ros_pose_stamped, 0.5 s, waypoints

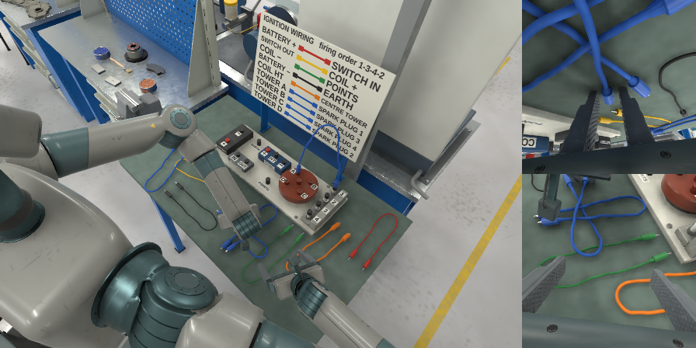R 393 -282 71, 46 54 -71, 76 -65 0, 120. L 504 -25 17, 45 54 -71, -77 64 0, 28. Base. Camera 31 -410 1005, 53 30 -80, 49 -87 1
right_pose: {position: {x: 0.3928, y: -0.2822, z: 0.0711}, orientation: {x: -0.838, y: -0.389, z: -0.346, w: 0.162}}
right_gripper: {position: 0.1197}
left_pose: {position: {x: 0.5036, y: -0.0250, z: 0.0170}, orientation: {x: -0.391, y: 0.838, z: 0.160, w: 0.345}}
left_gripper: {position: 0.0280}
base: {forward: 0.0000, left: 0.0000, turn_left: 0.000}

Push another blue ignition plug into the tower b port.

right_pose: {position: {x: 0.3931, y: -0.2823, z: 0.0709}, orientation: {x: -0.838, y: -0.389, z: -0.346, w: 0.162}}
left_pose: {position: {x: 0.5011, y: -0.0289, z: 0.0320}, orientation: {x: -0.392, y: 0.839, z: 0.159, w: 0.342}}
left_gripper: {position: 0.0000}
base: {forward: 0.0000, left: -0.0002, turn_left: 0.000}
